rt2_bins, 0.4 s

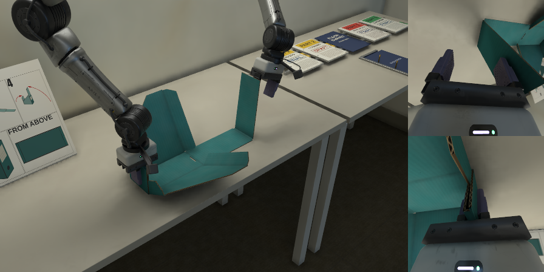R 37 -227 35, 0 0 -100, -18 -98 0, 9. L 122 232 134, -7 -35 -93, -17 -92 36, 82. Base. Camera 745 -829 781, -52 65 -56, 78 63 0

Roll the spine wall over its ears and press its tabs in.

0 128 128 128 128 128 128 254 127 121 66 140 126 128 33 128 128 128
